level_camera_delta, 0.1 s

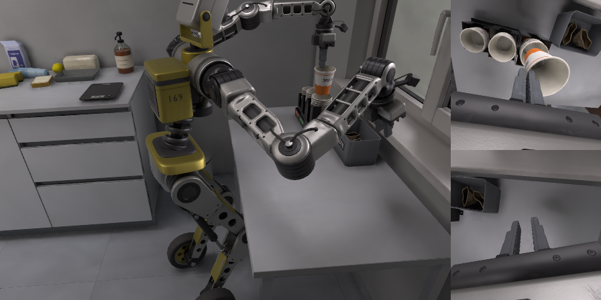R 423 438 815, 37 89 28, 41 11 -90, 20. L 370 397 1300, 1 99 -12, 7 -12 -99, 3. Base. Camera 1431, -2 51 86, 100 4 0

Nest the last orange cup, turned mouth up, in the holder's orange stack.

R506499487488502498500 L500500500500500500497 B500500500
